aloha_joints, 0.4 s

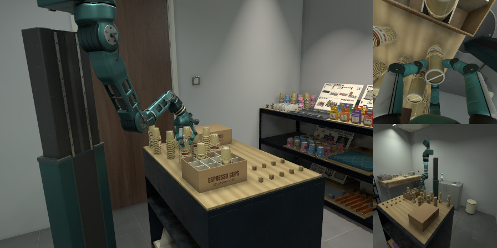R joints -88 18 92 -29 -82 -135, 150 443 153, -1 0 -100, -77 -64 0, 37, tips 0 -26 152, 23 13 152, -24 14 152. Torso joints 826. Base. Camera 725 -701 534, -43 88 -22, 90 43 -5
[-1.528, 0.318, 1.601, -0.498, -1.427, -2.357, 0.25, 0.000, -0.026, 0.152, 0.023, 0.013, 0.152, -0.024, 0.014, 0.152, 0.826, 0.000, 0.000, 0.000]

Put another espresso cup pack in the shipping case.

[-1.510, 0.333, 1.635, -0.489, -1.469, -2.394, 0.15, 0.000, -0.015, 0.148, 0.008, 0.005, 0.145, -0.009, 0.005, 0.145, 0.826, 0.000, 0.000, 0.000]
